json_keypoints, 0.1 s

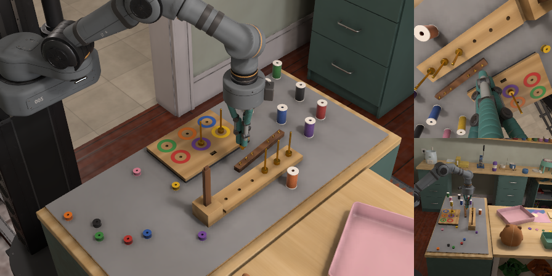R 594 306 124, 0 1 -100, 18 -98 -1, 3. Camera 1376 -485 1136, -56 48 -67, 66 75 -2
{"arm": {"points": [594.1, 305.2, 243.9, 592.3, 317.3, 124.0, 596.4, 294.4, 123.9]}}

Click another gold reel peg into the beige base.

{"arm": {"points": [542.6, 318.8, 255.9, 540.2, 328.6, 135.9, 543.7, 309.0, 135.9]}}
